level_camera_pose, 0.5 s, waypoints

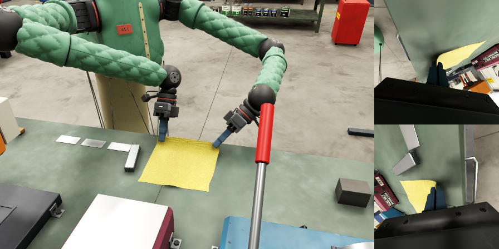R -96 610 870, -12 85 -51, 20 52 83, 2. L 88 606 826, -69 68 -26, -20 -52 -83, 2. Camera 636, -1 54 84, 100 2 0
R476652467488585449520552583002 L522651456431568474480448417002

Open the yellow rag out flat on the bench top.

R477654470488585448520553582000 L523654458430567473480447418000
